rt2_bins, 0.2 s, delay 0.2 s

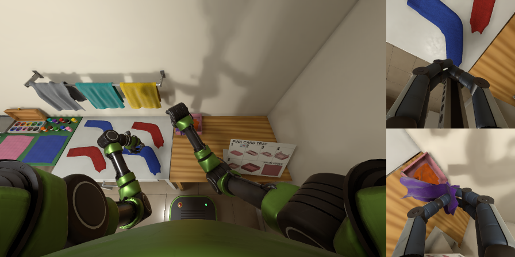R 613 58 371, 75 -19 -63, 50 -47 73, 0, tips 0 -7 142, 12 9 145, -12 11 145. L 435 351 242, 5 2 -100, 42 -91 0, 0, tips 0 3 144, 12 -4 147, -12 -4 146. Base. Head 0 57. Camera 103 2 1020, 54 0 -84, 0 -100 0

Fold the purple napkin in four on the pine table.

0 128 134 128 143 136 106 255 128 128 128 128 128 128 128 128 128 128 128 128 128 128 128 255 128 128 128 128 128 128 128 128 128 128 128 128 128 128
